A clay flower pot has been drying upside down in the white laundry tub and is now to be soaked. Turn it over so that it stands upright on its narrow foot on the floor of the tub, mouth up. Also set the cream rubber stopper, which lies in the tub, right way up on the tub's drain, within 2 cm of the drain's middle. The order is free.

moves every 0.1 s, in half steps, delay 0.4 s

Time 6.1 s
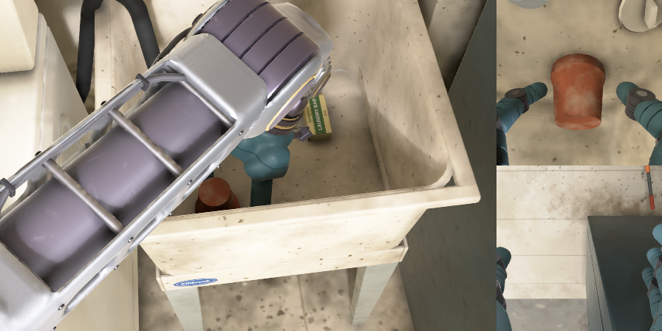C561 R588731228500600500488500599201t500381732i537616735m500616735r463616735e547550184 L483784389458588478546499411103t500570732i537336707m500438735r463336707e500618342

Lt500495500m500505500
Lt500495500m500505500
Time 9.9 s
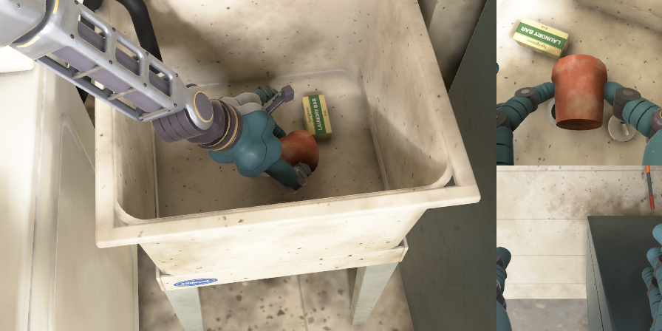C561 R588731228500600500488500599201t500381732i537616735m500616735r463616735e547550183 L516777411551581528548501412066t500548732i537375732m500454734r463375732e416611366

L496498499501500498500
hold
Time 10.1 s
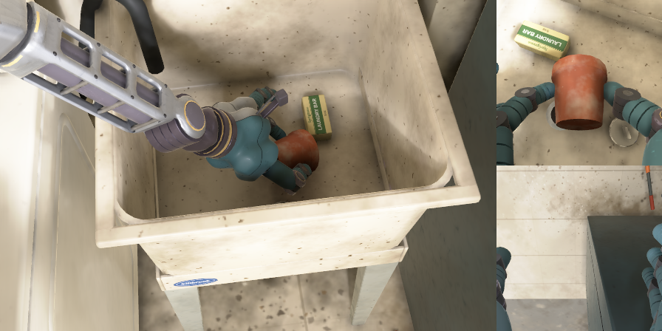C561 R588731228500600500488500599201t500381732i537616735m500616735r463616735e547550183 L515777411553579530548501413066t500548732i537375732m500454734r463375732e409617364

hold
L501500498
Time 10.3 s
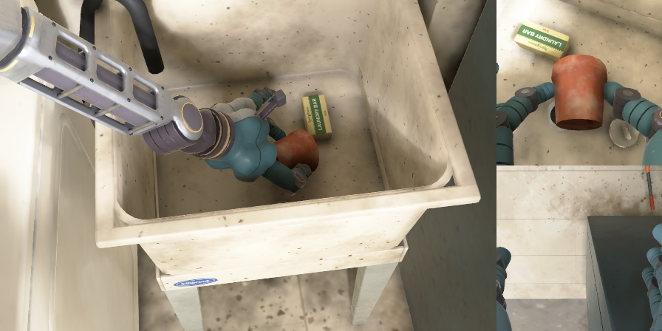C561 R588731228500600500488500599201t500381732i537616735m500616735r463616735e547550183 L515778411554578531549500413066t500548732i537375732m500454734r463375732e408618363

L501504498
L499506497
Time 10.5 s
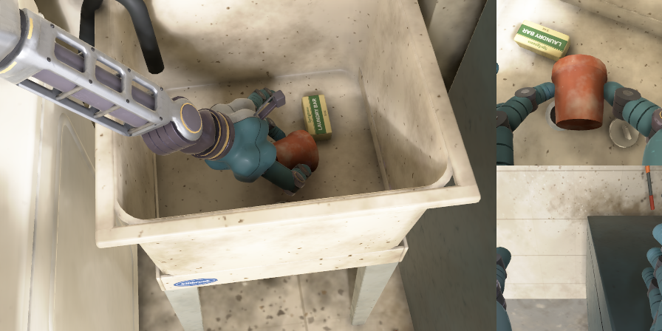C561 R588731228500600500488500599201t500381732i537616735m500616735r463616735e547550183 L515778411555578531549500413066t500548732i537375732m500454734r463375732e407619363

L497506497499500502500
L492506493495500507500
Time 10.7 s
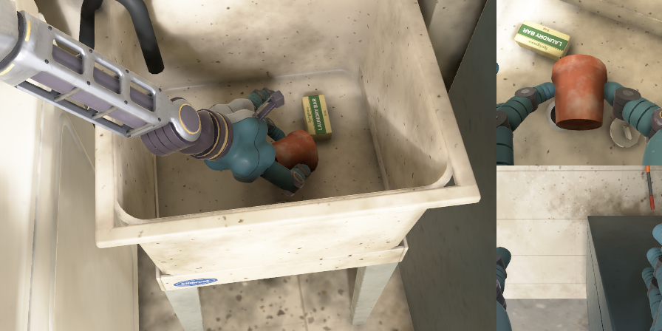C561 R588731228500600500488500599201t500381732i537616735m500616735r463616735e547550183 L515778411555578531549500413066t500548732i537375732m500454734r463375732e406619363

L488508491492500514500
L488510491487500523500
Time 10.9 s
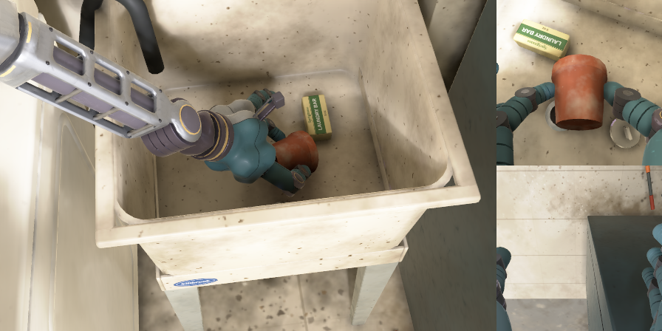C561 R588731228500600500488500599201t500381732i537616735m500616735r463616735e547550183 L515779411555578531549500413066t500548732i537375732m500454734r463375732e406620363

L491508494484500528500
L494504498484500530500
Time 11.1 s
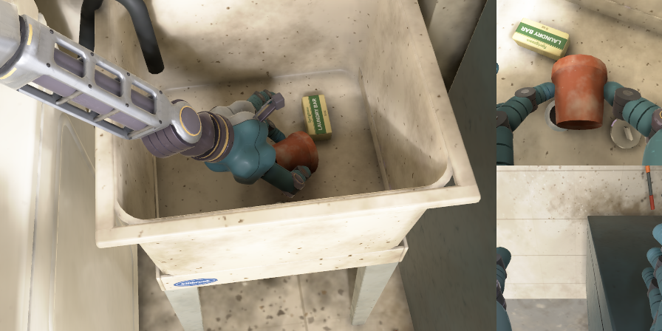C561 R588731228500600500488500599201t500381732i537616735m500616735r463616735e547550183 L515780411555578531549500413066t500548732i537375732m500454734r463375732e407621363

L492502499485500533500
L494502500485500533500
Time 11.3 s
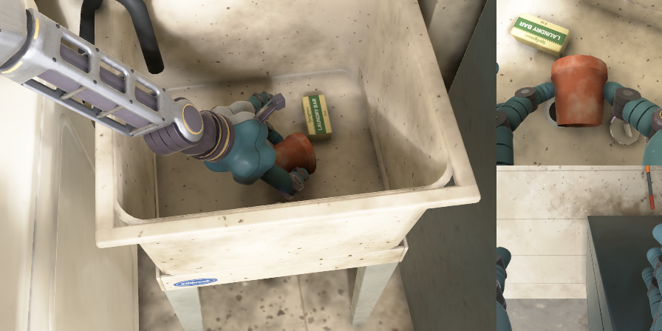C561 R588731228500600500488500599201t500381732i537616735m500616735r463616735e547550183 L514781410552580529548500413066t500548732i537375732m500454734r463375732e411617364

L495504502485500533500
L495504502485500533500
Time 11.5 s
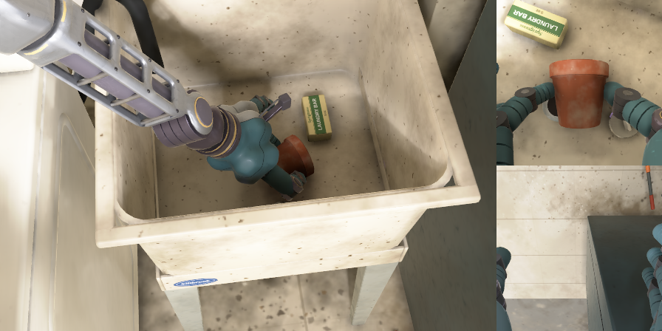C561 R588731228500600500488500599201t500381732i537616735m500616735r463616735e547550183 L513782409547584526548499413066t500548732i537375732m500454734r463375732e423610366

L499502504483500536500
L502502505484500541500
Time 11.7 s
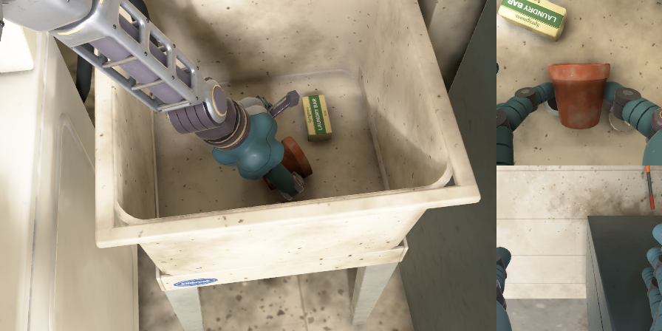C561 R588731228500600500488500599201t500381732i537616735m500616735r463616735e547550184 L512783408538591519548499412066t500548732i537375732m500454734r463375732e437604367

L507502505484500541500e653552434
L509502506484500539500
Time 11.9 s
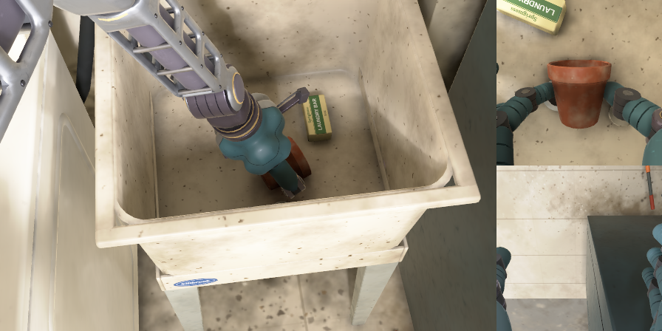C561 R588731228500600500488500599201t500381732i537616735m500616735r463616735e547550184 L512784408529595514548498413065t500548732i537375732m500455734r463375732e452599365

L507504505488502536500
R498496499 L506508502490502530500
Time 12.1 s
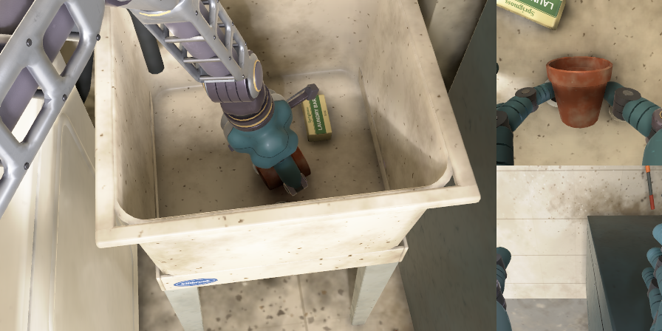C561 R588731228500600500488500599201t500381732i537616735m500616735r463616735e546550184 L511784408520598508548497413065t500548732i537375732m500455734r463375732e467598361

L504508501496502522500
L502504501497502514500
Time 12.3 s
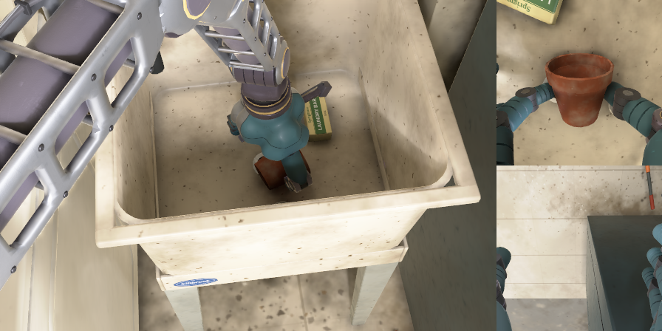C561 R588731228500600500488500599201t500381732i537616735m500616735r463616735e546550184 L512784408510599502549497413065t500548732i537375732m500455734r463375732e481601356

L500494500
L499486497505500498500
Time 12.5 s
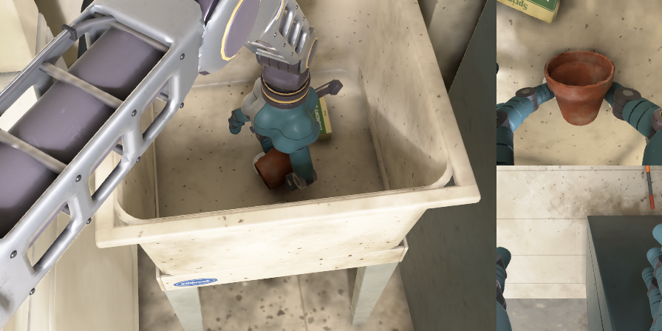C561 R588731228500600500488500599201t500381732i537616735m500616735r463616735e546550184 L512785409495600494549497413065t500548732i537375732m500455734r463375732e489609351

R499496497 L501478498510500485500
R498496495 L503470497514500476500
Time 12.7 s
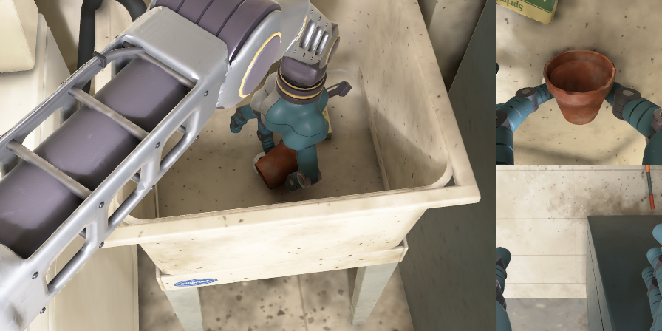C561 R588731228500600500488500599201t500381732i537616735m500616735r463616735e546550184 L512785409487599491549498413065t500548732i537375732m500455734r463375732e492616348

L510468497516498472500
L520470493516498470500
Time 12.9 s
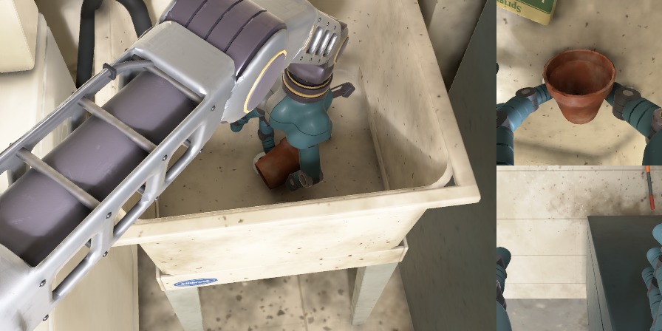C561 R588731228500600500488500599201t500381732i537616735m500616735r463616735e546550184 L512785409484598490549499413065t500548732i537375732m500455734r463375732e493619347

R498498499 L528474494517498468500
L534476496517496468500
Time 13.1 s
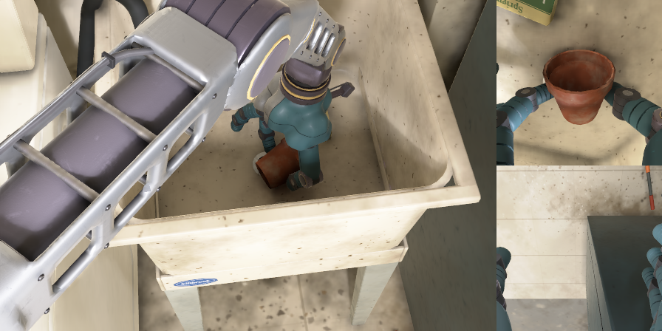C561 R588731228500600500488500599201t500381732i537616735m500616735r463616735e546550184 L513784409488599493549500413065t500548732i537375732m500455734r463375732e493612348

R498496499 L540480497515496467500
L545482496516498465500
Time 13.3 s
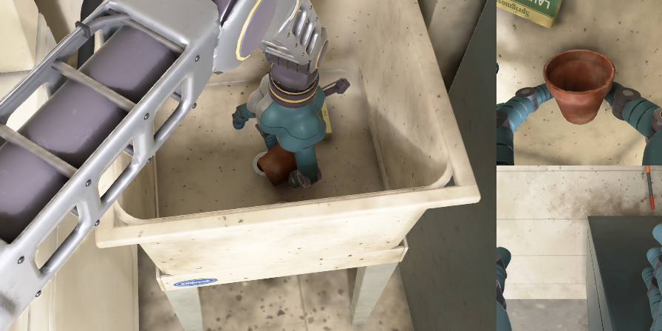C561 R588731228500600499488500599201t500381732i537616735m500616735r463616735e547550183 L513782409496600498548500412065t500548732i537375732m500455734r463375732e490602351

L545488496516498465500
L544490498516498465500
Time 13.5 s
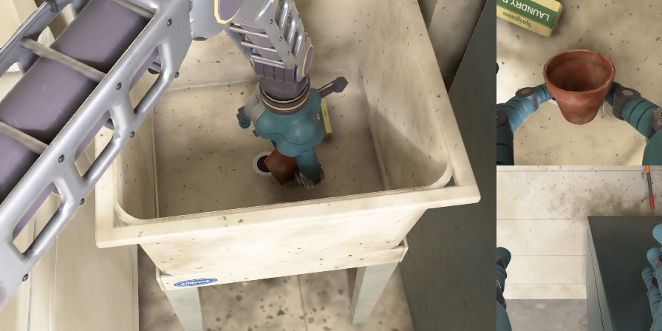C561 R588731228500600500488500599201t500381732i537616735m500616735r463616735e547550183 L517780409506600505549501413065t500548732i537375732m500455734r463375732e484595354

L544494498515498463500
L539498499517500464500
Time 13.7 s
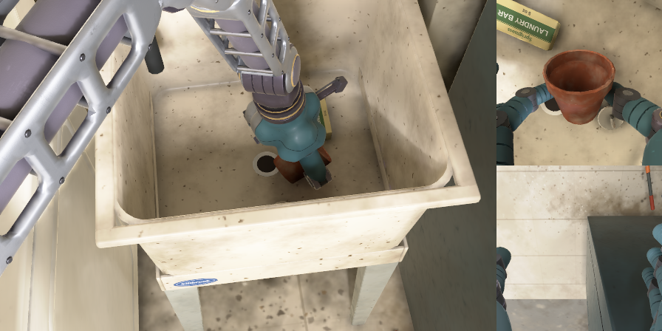C561 R588731228500600500488500599201t500381732i537616735m500616735r463616735e547550184 L522777409520597513550502413065t500548732i537375732m500455734r463375732e476592357

L533504498517500464500
L527506498517500464500
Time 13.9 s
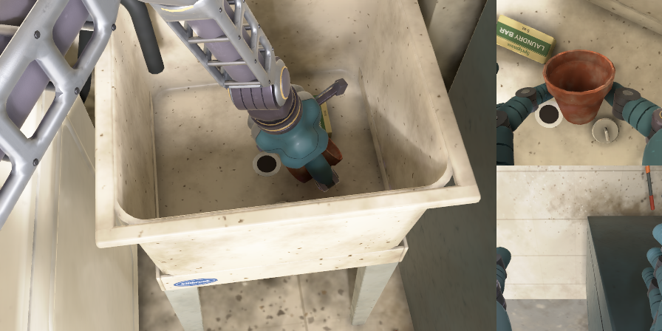C561 R588731228500600500488500599201t500381732i537616735m500616735r463616735e547550183 L526777409527594518550502414065t500548732i537375732m500455734r463375732e465593362

L514510501516498465500
R499496497 L506510500512500470500
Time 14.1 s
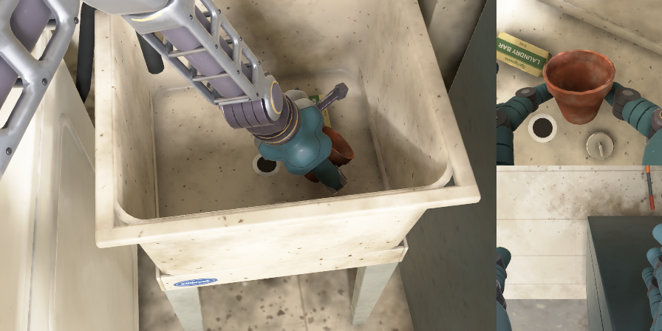C561 R588731228500600500488500599201t500381732i537616735m500616735r463616735e547550183 L531776408537590524551502414065t500548732i537375732m500455734r463375732e453599365

L501512498510500476500
L497512501507500481500
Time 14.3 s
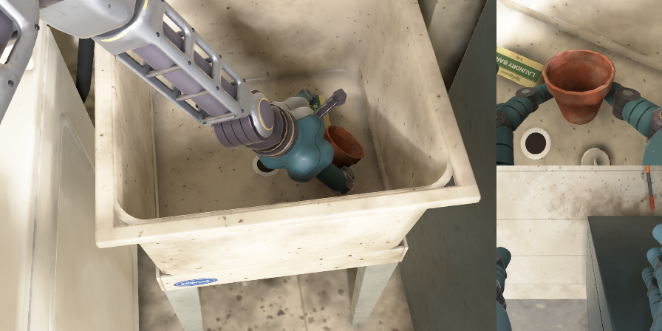C561 R588731228500600500488500599201t500381732i537616735m500616735r463616735e547550183 L536776408546584529551502414065t500548732i537375732m500455734r463375732e440608366

hold
hold
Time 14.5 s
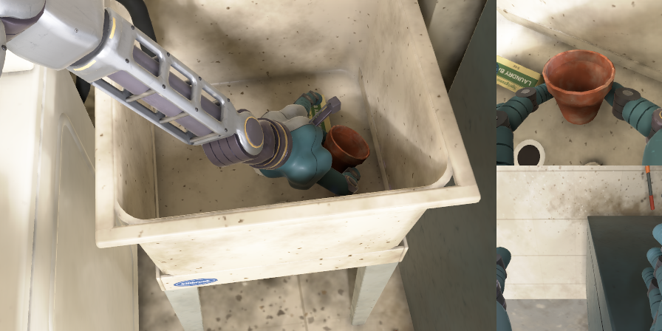C561 R588731228500600500488500599201t500381732i537616735m500616735r463616735e547550183 L539777408554577534551502414065t500548732i537375732m500455734r463375732e428621365

L496498499
L495500496501498498500
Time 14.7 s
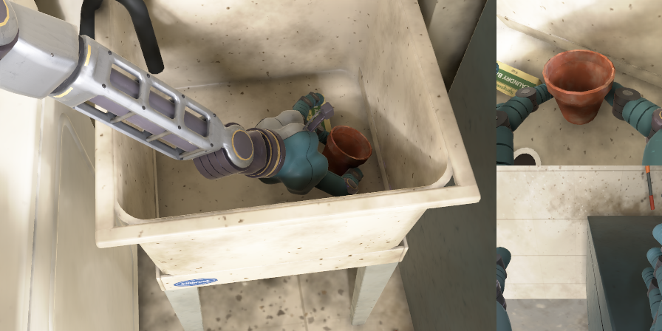C561 R588731228500600500488500599201t500381732i537616735m500616735r463616735e547550183 L540778409560571537551501414065t500548732i537375732m500455734r463375732e419630362

L497498497
hold
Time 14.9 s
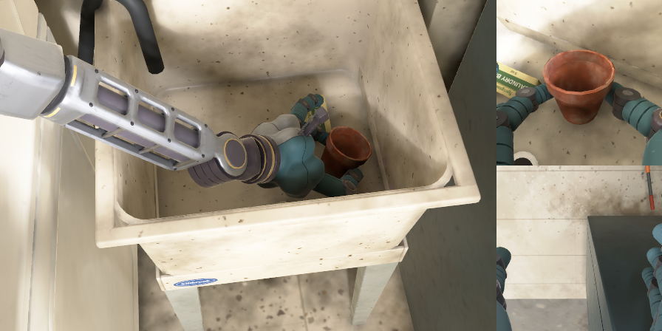C561 R588731228500600500488500599201t500381732i537616735m500616735r463616735e547550183 L540780409564567539551500414065t500548732i537375732m500455734r463375732e414637359

hold
hold
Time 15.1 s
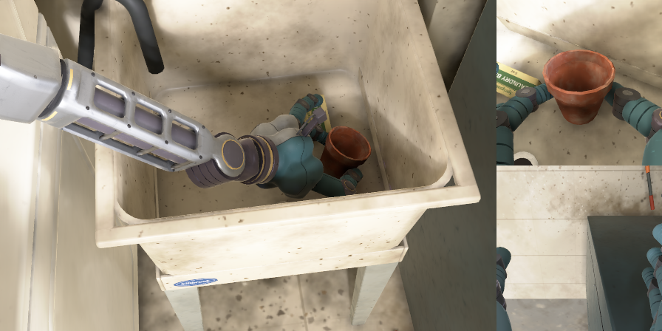C561 R588731228500600500488500599201t500381732i537616735m500616735r463616735e547550183 L540780409564566539552500414065t500548732i537375732m500455734r463375732e413638359

L498498499
L498504499
